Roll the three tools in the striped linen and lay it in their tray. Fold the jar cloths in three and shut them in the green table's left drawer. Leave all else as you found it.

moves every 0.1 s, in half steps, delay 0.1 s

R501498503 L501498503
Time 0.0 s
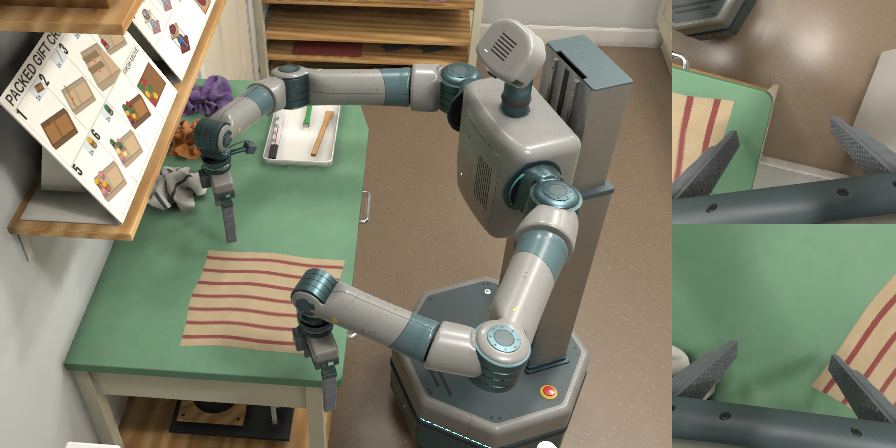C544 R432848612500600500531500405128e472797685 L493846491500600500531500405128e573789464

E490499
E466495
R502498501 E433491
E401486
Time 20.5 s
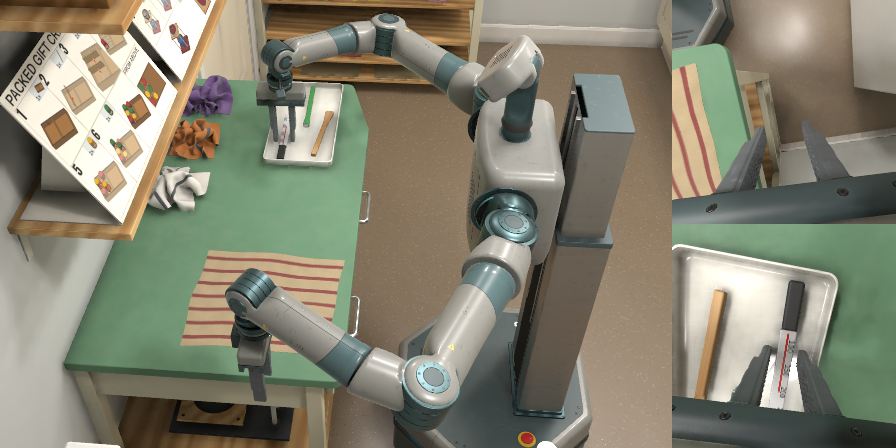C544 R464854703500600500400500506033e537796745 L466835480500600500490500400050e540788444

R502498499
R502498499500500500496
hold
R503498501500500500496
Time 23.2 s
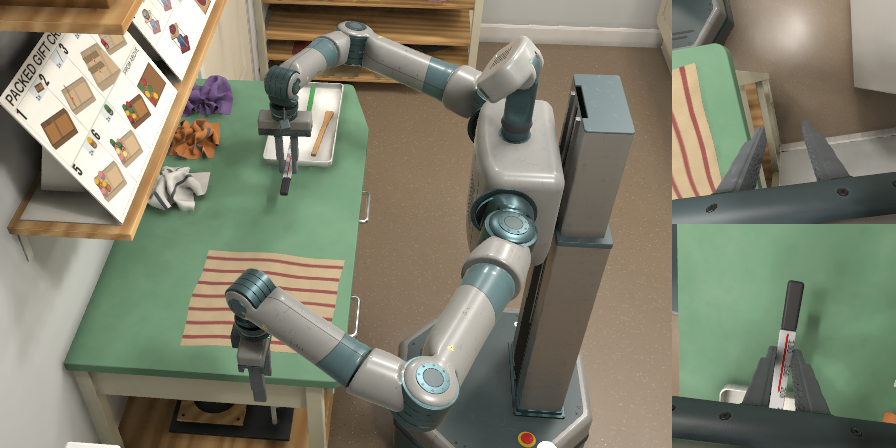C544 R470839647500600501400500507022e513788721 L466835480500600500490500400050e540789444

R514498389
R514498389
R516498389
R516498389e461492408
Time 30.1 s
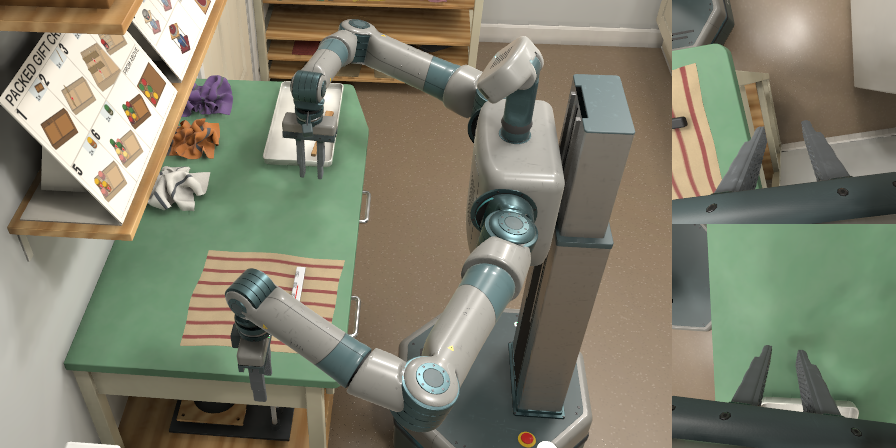C544 R485839648499600500401499517035e515788724 L466835480500600500490500400050e540789444

R510498610
R510498610502502499500e570504569
R511498612502502499500e573504565
R508498611502504499500e572500559
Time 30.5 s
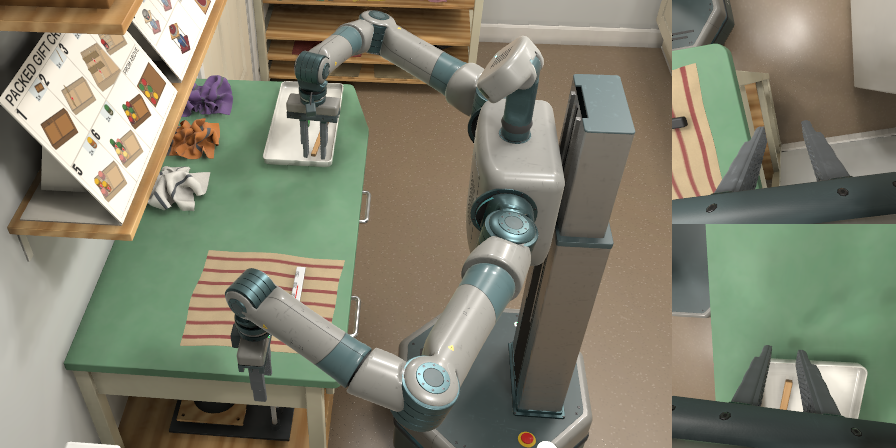C544 R487839668499600499402499518035e528790738 L466835480500600500490500400050e540789444

R510500610
R510502610
R510506610500502500500
R511512608
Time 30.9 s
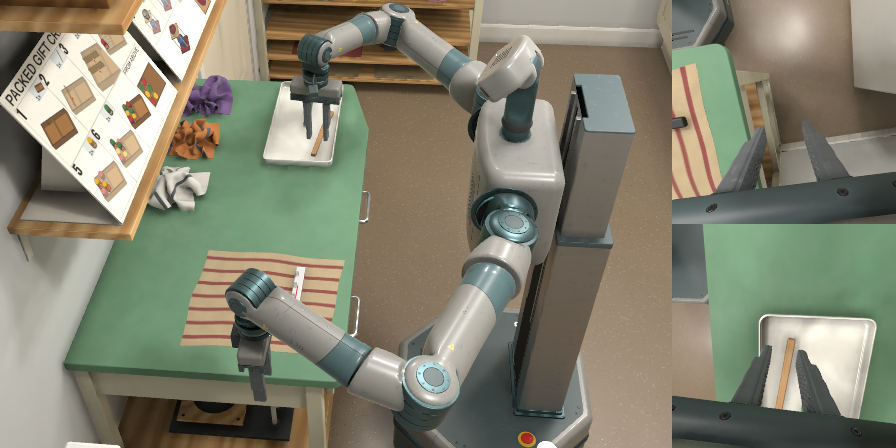C544 R488840688500600500402500519035e542790749 L466835480500600500490500400050e540788444

R510520595
R508526578
R505524557
R505518539
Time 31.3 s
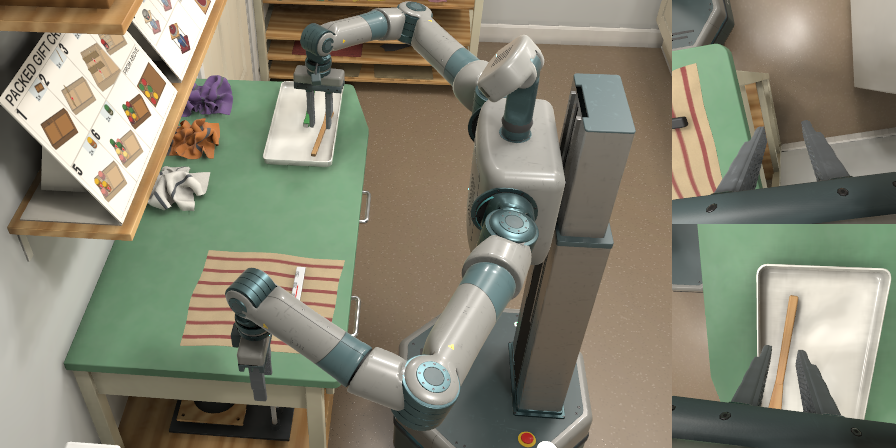C544 R490844704500600499402500520035e554793756 L466835480500600500490500400050e540788444

R504510522
hold
R502500504
hold
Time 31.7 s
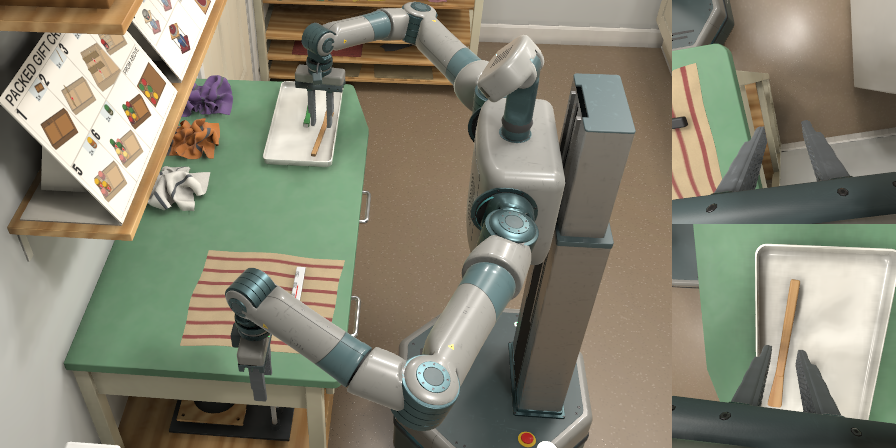C544 R490846709500600500402500520035e558794757 L466835480500600500490500400050e540788444

hold
hold
hold
R502498499
R501498497
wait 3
R503504501
R503510501
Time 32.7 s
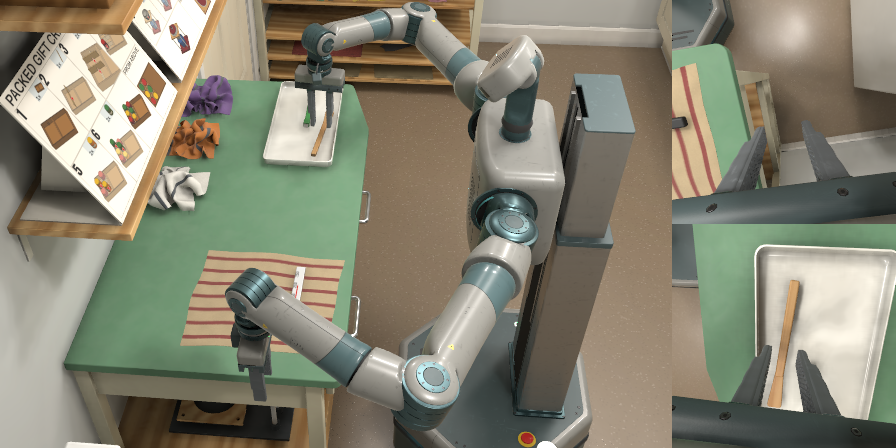C544 R490846708500600500402500520035e558794757 L466835480500600500490500400050e540788444

R502518504
R502524504
R502528504500502500500
R503528501
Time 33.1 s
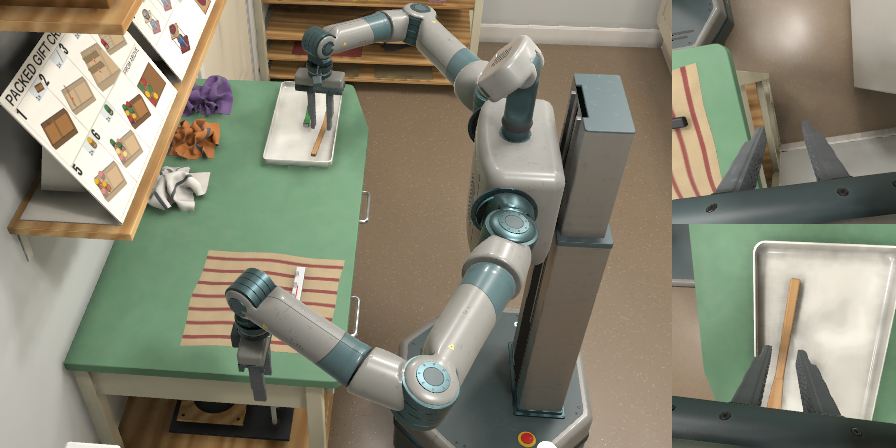C544 R490849709500600500402500520035e558796757 L466835480500600500490500400050e540788444

R503524501
R503518501
hold
R500502500
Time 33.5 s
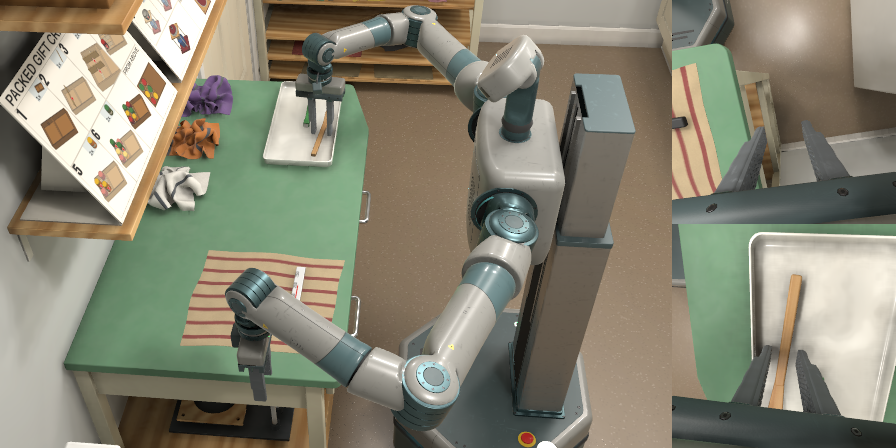C544 R490853709500600500402500521035e559797758 L466835480500600500490500400050e540788444

hold
hold
R503498501500500500496
hold
R503498501500500500496
